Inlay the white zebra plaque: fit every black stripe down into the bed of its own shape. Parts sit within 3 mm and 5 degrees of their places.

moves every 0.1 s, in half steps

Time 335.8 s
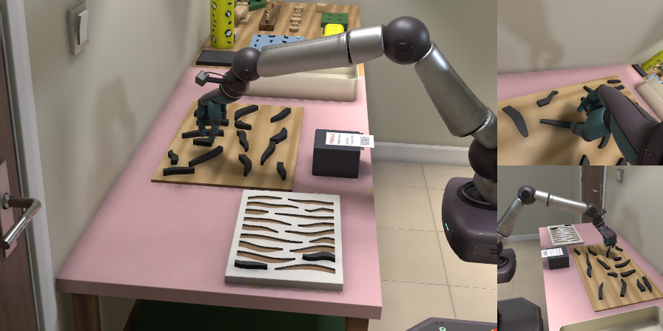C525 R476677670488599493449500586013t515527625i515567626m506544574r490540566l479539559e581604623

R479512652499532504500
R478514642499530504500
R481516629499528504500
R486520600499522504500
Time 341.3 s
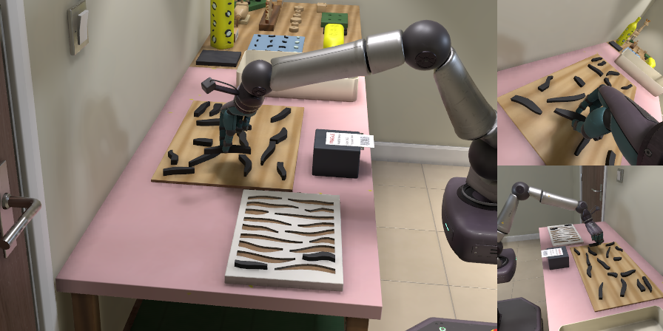C525 R489677649483599497479499598005t515533624i516561626m507545563r490542556l478541551e588601605

R551496359500508500500
R549496358
R549496358500508500500
R549498358t502510498i500490497r499501500
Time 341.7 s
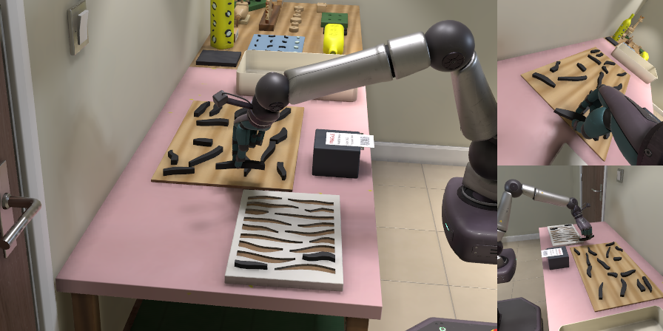C525 R496676627483598498482499598005t515533624i516561626m507545563r490542556l478541551e596598596

R549498360500508498500
R551498359
R549498358500508500500e533500461
R549500358e529504460
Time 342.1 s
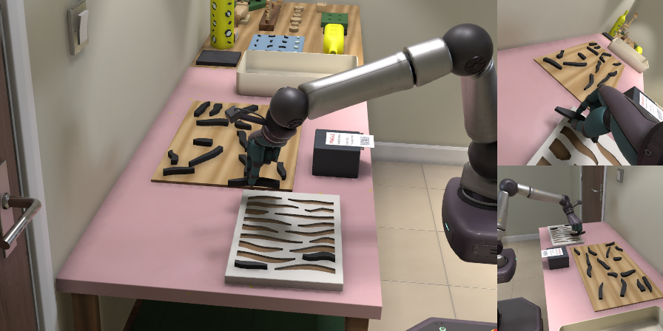C525 R504676605483598498486499599005t516533625i515561626m507545563r490543556l478541551e603598589

R549500358498506500500
R549502358498506499500
R551502357500508498500
R551504357500508498500
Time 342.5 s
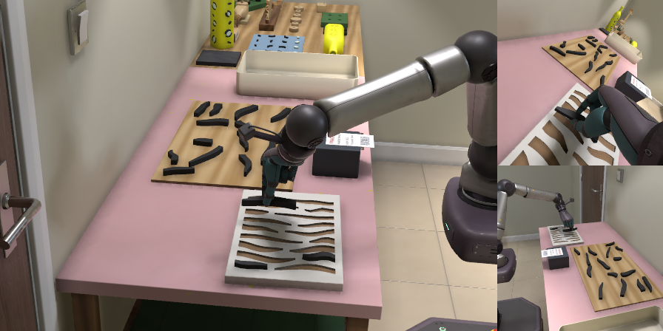C525 R511676583483599499490500599005t516533625i515561626m507545563r490543556l478541551e607599582

R551506357500506500500
R549506358500506500500
R549508360500506500500
R549510360500506500500
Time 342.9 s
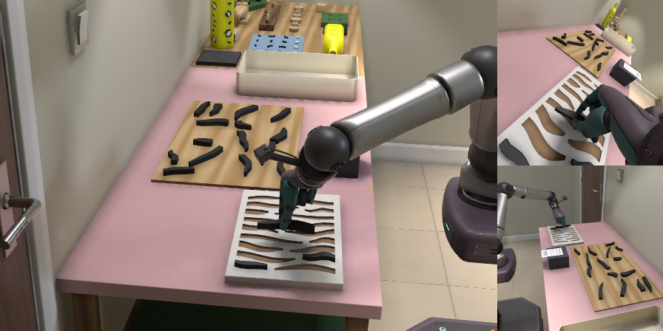C525 R519678561483599500493499600005t516533625i515561626m507545563r490543556l478541551e609604574

R545514369498506500500
R543516384498506500500
R533518409
R525518434t500509497
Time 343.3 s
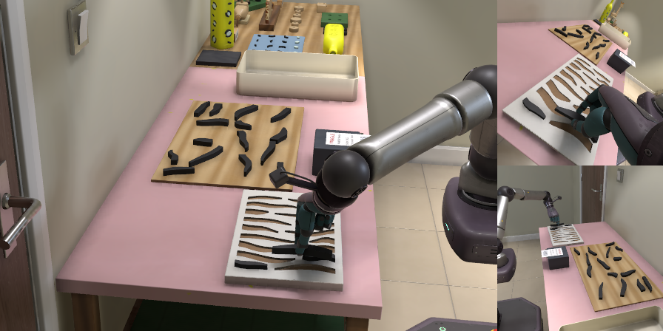C525 R525680543482598500496500600005t516533625i515561626m507545563r490543556l478541551e609611566

R515514461500502498500
hold
hold
hold
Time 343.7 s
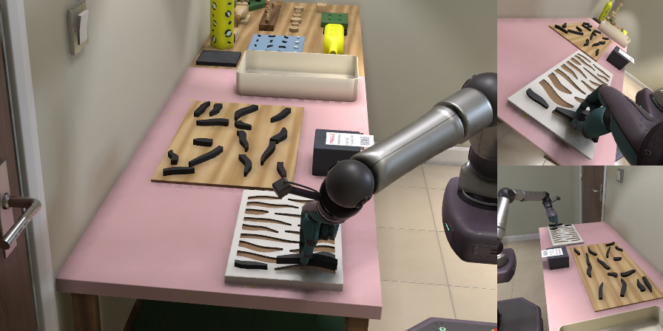C525 R526682540483599500497500600005t516533625i515561626m507545562r490543556l478541551e608614564

hold
hold
hold
hold
R501496504
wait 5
R500504502500494502500
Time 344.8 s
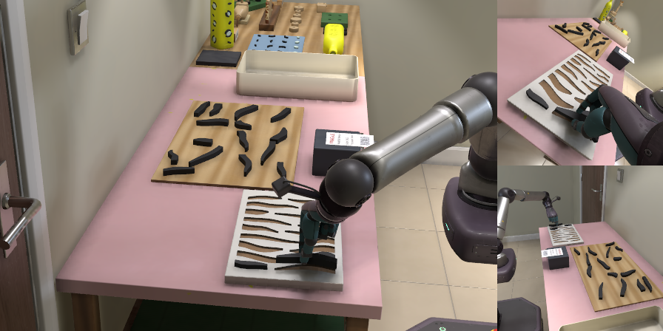C525 R526682540483599500497500600005t516533625i515561626m507545562r490543556l478541551e608614564

R499508504500488502500
R497510505
R499512504500492500500
R500510502
